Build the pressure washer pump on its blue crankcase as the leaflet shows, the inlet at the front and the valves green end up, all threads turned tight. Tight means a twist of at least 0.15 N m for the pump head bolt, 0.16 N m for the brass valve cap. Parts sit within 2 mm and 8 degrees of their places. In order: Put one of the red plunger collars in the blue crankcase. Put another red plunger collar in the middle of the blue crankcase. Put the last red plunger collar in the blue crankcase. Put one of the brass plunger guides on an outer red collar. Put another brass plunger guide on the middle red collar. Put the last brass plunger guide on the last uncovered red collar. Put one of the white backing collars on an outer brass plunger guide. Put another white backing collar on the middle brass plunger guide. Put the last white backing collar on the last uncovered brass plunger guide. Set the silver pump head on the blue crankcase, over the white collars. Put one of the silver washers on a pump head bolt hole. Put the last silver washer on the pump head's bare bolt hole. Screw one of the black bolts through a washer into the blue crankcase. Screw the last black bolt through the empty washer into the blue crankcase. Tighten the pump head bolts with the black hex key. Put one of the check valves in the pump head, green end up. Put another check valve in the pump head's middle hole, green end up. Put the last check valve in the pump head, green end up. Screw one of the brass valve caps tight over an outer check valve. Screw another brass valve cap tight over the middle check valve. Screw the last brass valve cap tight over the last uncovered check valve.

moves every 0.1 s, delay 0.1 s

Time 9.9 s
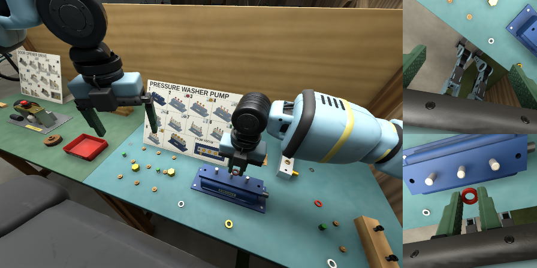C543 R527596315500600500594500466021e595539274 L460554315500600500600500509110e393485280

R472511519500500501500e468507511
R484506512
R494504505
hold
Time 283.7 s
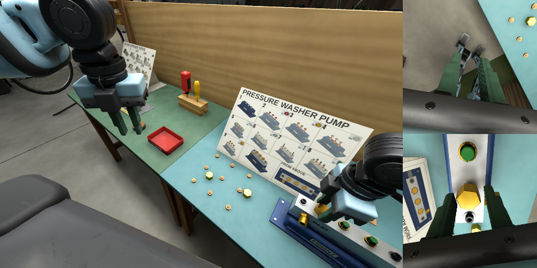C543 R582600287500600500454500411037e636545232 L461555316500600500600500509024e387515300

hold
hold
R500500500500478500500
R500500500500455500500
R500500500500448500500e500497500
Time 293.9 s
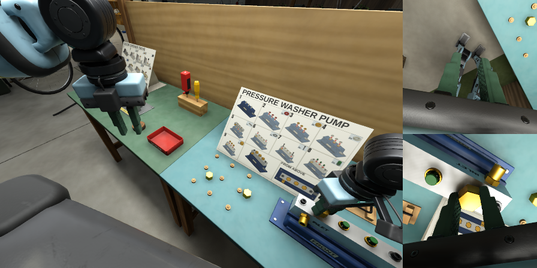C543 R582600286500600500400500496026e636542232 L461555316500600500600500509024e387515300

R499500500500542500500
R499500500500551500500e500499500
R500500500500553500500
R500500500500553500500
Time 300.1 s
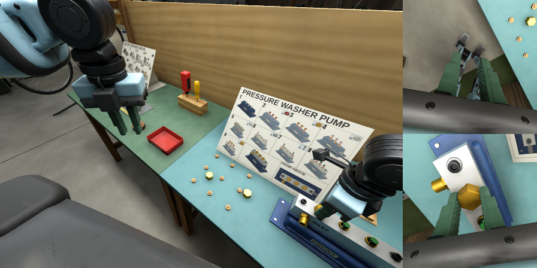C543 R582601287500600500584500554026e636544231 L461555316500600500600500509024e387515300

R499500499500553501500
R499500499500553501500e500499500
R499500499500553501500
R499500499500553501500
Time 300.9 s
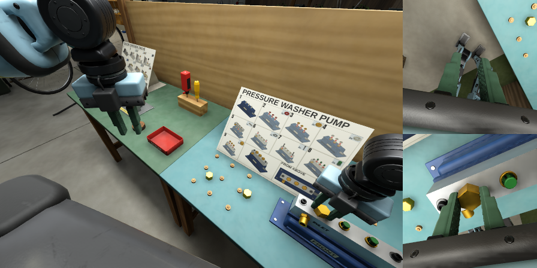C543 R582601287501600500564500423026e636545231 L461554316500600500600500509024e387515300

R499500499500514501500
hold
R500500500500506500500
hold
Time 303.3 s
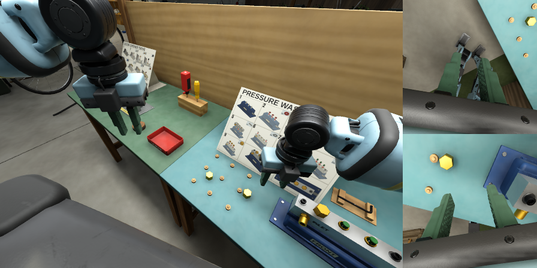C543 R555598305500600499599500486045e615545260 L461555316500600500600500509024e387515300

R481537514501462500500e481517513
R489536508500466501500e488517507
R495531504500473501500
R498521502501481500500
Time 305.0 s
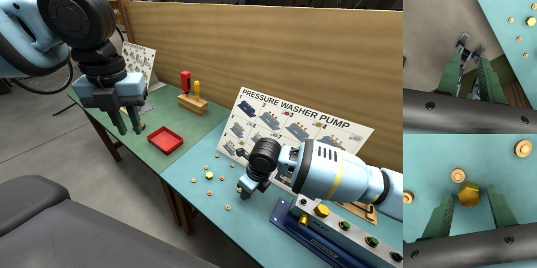C543 R545628312500600500576500565045e605559266 L461554316500600500600500509024e387515300

R500502500
hold
R500500500500501500469
hold
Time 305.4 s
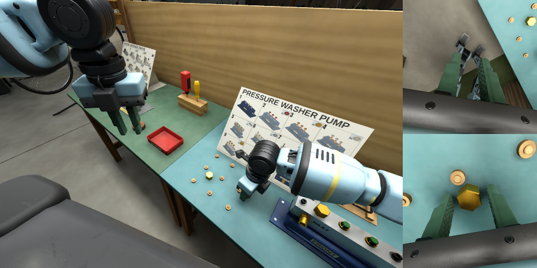C543 R545631312500600500576500565045e605560266 L461554316500600500600500509024e387515300

hold
hold
hold
hold
R500492500500498500500
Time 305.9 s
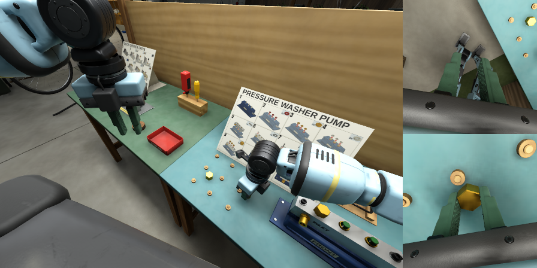C543 R545631312500600500577500564026e605560266 L461554316500600500600500509024e387515300

R500483500500495500500
R502473499500487500500e505482500
R504466496500477500500e508477499
R507462493501467500500e513476495
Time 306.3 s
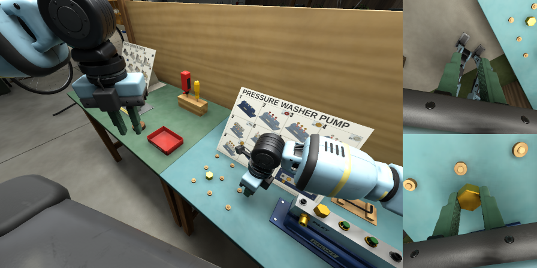C543 R545624312500600500570500572026e606556266 L461555316500600500600500509024e387515300

R511463488500461500500e516477491
R516464486500459501500e519478487
R519468483500459501500e521481483
R522472480500458500500
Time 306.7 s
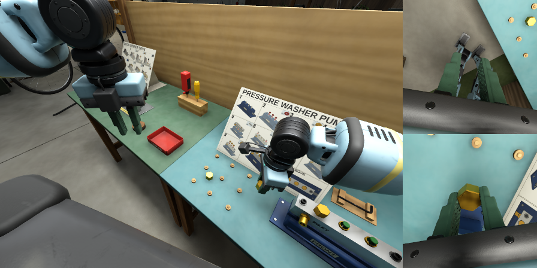C543 R551606306498600501513500599026e613545262 L461555316500600500600500509024e387515300

R524473480500458500500
R525477480499458500500
R526478480499458499500
R528481480500459499500e520489474
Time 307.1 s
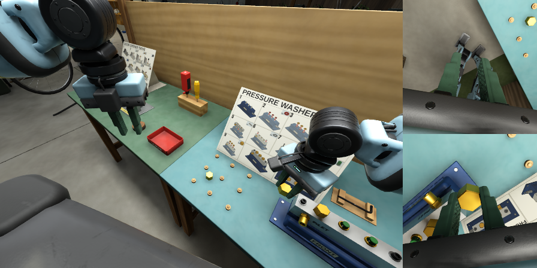C543 R562594298498600499451500587026e623540252 L461555316500600500600500509024e387515300

R530483480500458500500e520491471
R531487480500458500500e519496469
R532492480500458499500e518498467
R532501480500458499500e517503466
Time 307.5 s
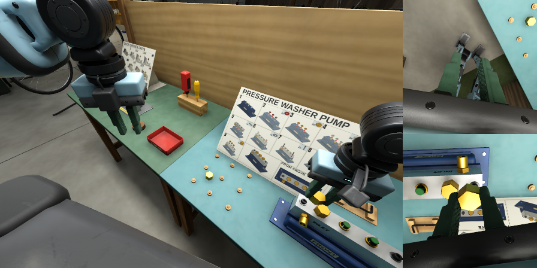C543 R575587288499600499409499541026e632536239 L461554316500600500600500509024e387515300

R531507481500459500500e515506465
R528511483500462500500e512507468
R524510487501468500500
R516509490500477500500
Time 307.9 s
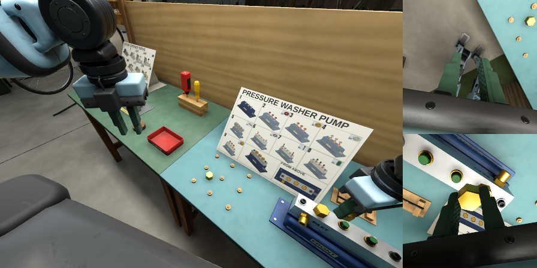C543 R588591281500600499402500482026e639538225 L461555316500600500600500509024e387515300

R510505495501486499500
R505502498500493499500
R501501499500498500500
hold
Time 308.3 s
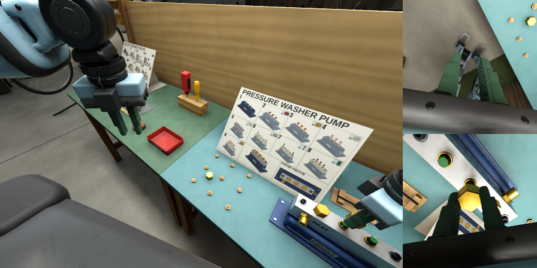C543 R592593278500600500407500464026e640540218 L461555316500600500600500509024e387515300

hold
R499505501
R499511501
R500512501
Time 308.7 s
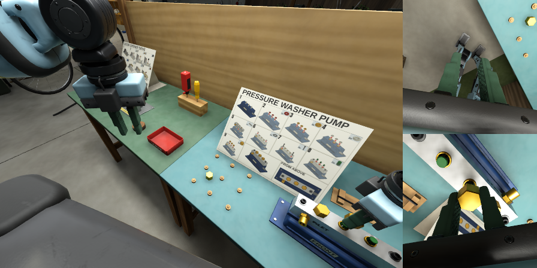C543 R592595279500600500407500464026e640540219 L461555316500600500600500509024e387515300

R500511500
R500509500
R500507500
R500505500
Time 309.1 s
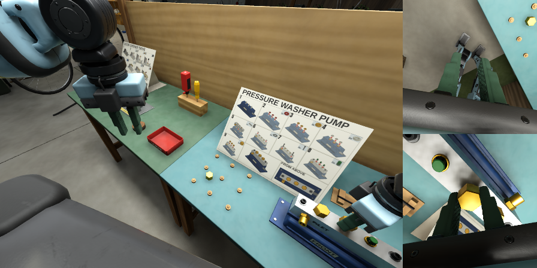C543 R592599279500600500407500464026e640542219 L461555316500600500600500509024e387515300

R500504500
hold
hold
R500501500500522501500
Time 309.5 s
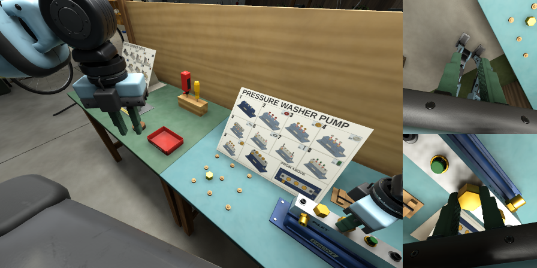C543 R592600279500600500407500464026e640543219 L461555316500600500600500509024e387515300

R500501500500545501500e500499500
R500501500500553500500
R500501500500553500500
R500501500500553501500
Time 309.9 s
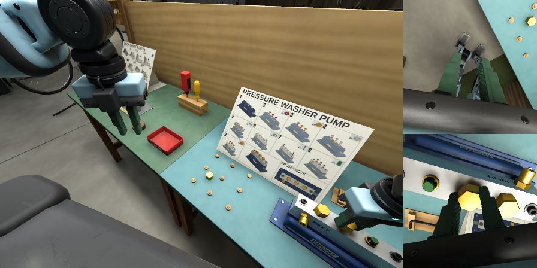C543 R592600278500600500404500526026e640543219 L461554316500600500600500509024e387515300

R499501500501553501500e500499499
R499501501501553500500
R499501501500553501500
R499501501501554501500
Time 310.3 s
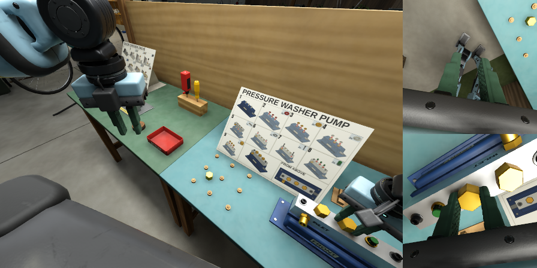C543 R592600278500600500443500582026e640543219 L461554316500600500600500509024e387515300

R500501501501553500500e500499499
R500501501501553500500
R499501501501554500500
R500501501501554500500
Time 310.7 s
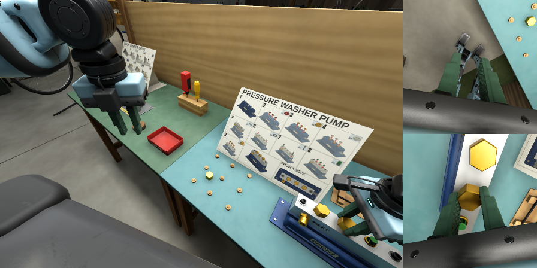C543 R592600279500600500530500595026e640543219 L461555316500600500600500509024e387515300

R500501501501553500500e500500500
R500501501501553500500
R500501501501553500500
R500501501501553500500
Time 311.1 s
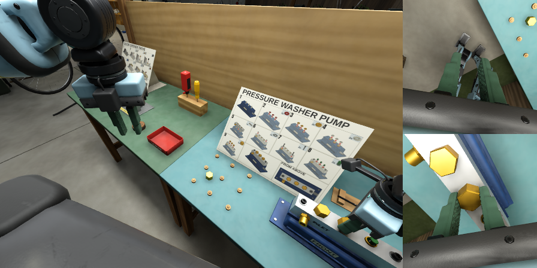C543 R592600278500600499590500544026e640544218 L461554316500600500600500509024e387515300

R500501501501553500500e499499501
R500501501501553500500
R500501501501553500500
R500501501501553500500
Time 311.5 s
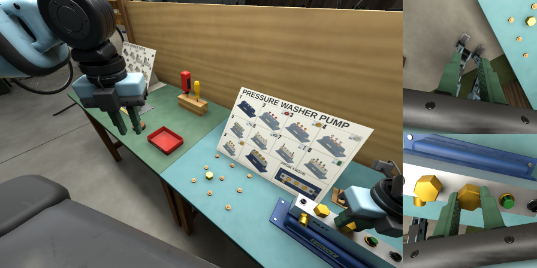C543 R592600278500600500594500466026e640544218 L461555316500600500600500509024e387515300

R500501501501553500500e500499500
R500501501500553500500
R500501501500553500500
R500501501501553500500
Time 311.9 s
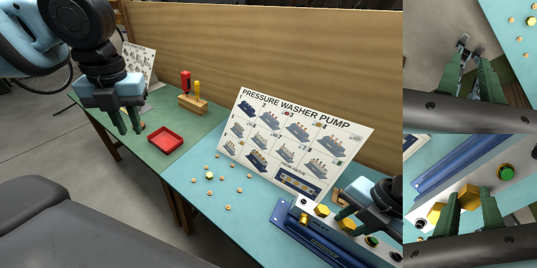C543 R592600278500600499540500408026e640544219 L461554316500600500600500509024e387515300

R500500501500553500500e500499500
R500500500500553500500
R500501500500549500511
R500501500500530500500
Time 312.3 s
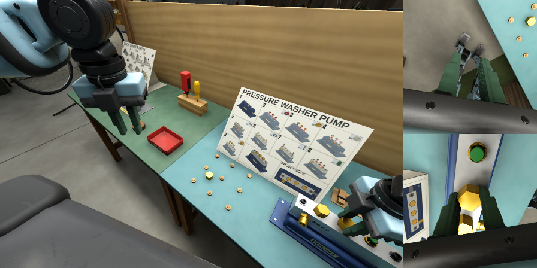C543 R592601278500600500471500404026e640545218 L461554316500600500600500509024e387515300

R500500501500511500500
hold
R500500500500496500500
R500500500501477500500
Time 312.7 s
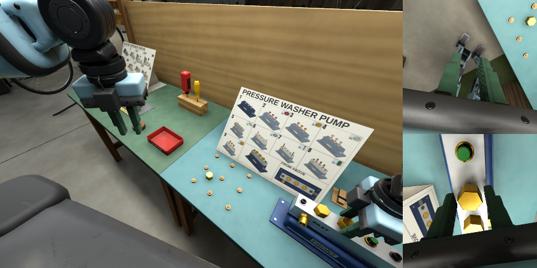C543 R592601279500600499446499416037e640545219 L461555316500600500600500509024e387515300

R500500500501457500500e500497499
R500500500500449499500
R500500500500448499500
R500500499499448500500
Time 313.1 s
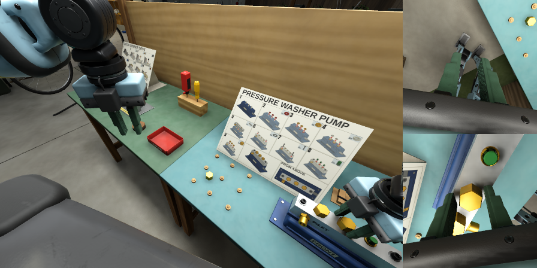C543 R592601279500600500507500400037e640545219 L461555316500600500600500509024e387515300

R500500500499448500500e501497500
R500500500500447500500
R500500500500447500500
R500500500500448500500
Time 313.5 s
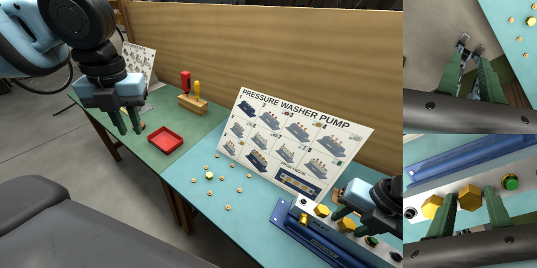C543 R592601278500600500570500428037e640544218 L461555316500600500600500509024e387515300

R500500500500448500500e500498500
R501500500500447500500
R501500500500447499500
R500500500500448499500
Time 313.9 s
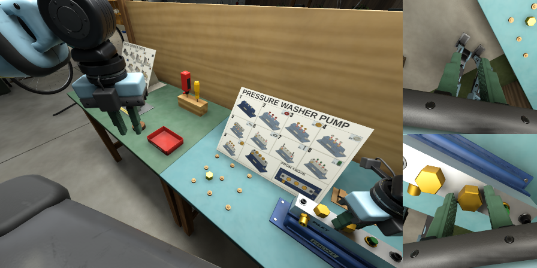C543 R592601278500600500599500511037e640544218 L461555316500600500600500509024e387515300

R499500500500448500500e500497500
R500500500500448500500
R500500500500447500500
R500501500500447500500
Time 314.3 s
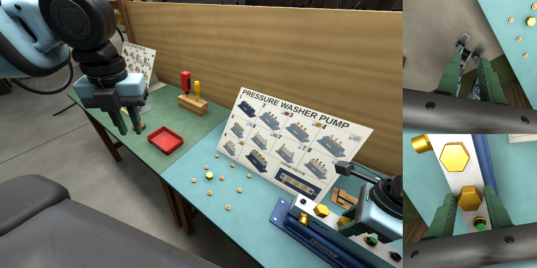C543 R592601279500600500561500579037e640544218 L461555316500600500600500509024e387515300

R500500500500447500500e500497500
R500500500500448499500
R500500500500448499500
R500500500500447500500
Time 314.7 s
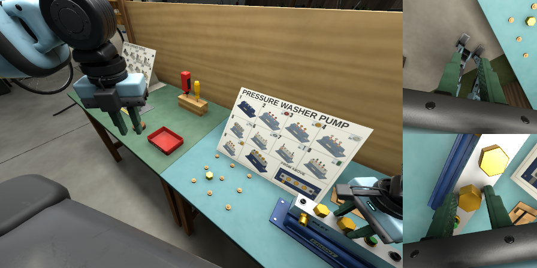C543 R592601279500600500496500600037e640543219 L461555316500600500600500509024e387515300

R500499500500448500500
R500500500500447500500e500497501
R500500500500447500500
R500500500500448500500
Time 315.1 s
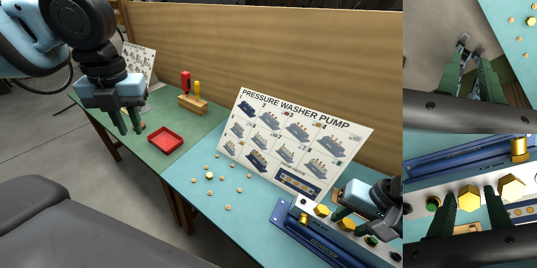C543 R592601278500600500418500558037e640543219 L461555316500600500600500509024e387515300

R500500500500452500500
R500500500500470500500
R500500500500489500500
hold
